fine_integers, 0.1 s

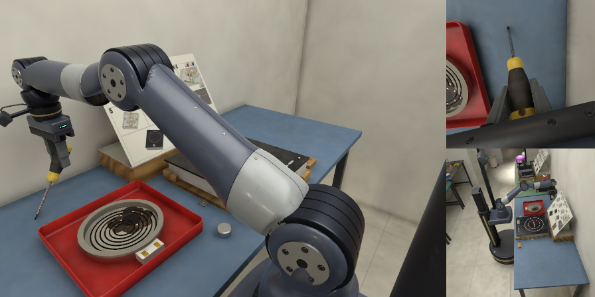R 707 84 112, -1 1 -100, 99 16 0, 32. Base. Camera -23 309 466, 56 -69 -45, -78 -63 0
70698,8449,11228,-20336,-23782,-71,3159,0,0,0

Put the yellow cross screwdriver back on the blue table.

71040,6064,8518,-20374,-23846,23,2894,0,5,0
